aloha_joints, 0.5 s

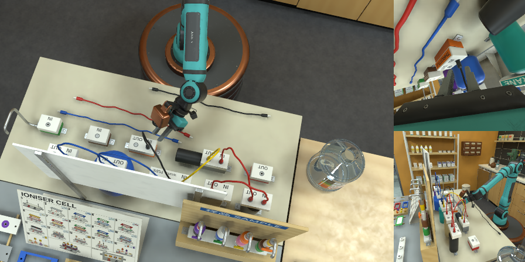R joints -25 -8 126 -66 39 104, 652 129 884, 75 -29 -59, 47 86 18, 27. Base. Camera 1116 418 2494, -32 -10 -94, -43 90 5
[-0.429, -0.146, 2.206, -1.160, 0.682, 1.823, 0.24, 0.000, 0.000, 0.000]

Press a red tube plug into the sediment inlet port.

[-0.427, -0.128, 2.096, -0.640, 0.837, 1.689, 0.24, 0.000, 0.000, 0.000]
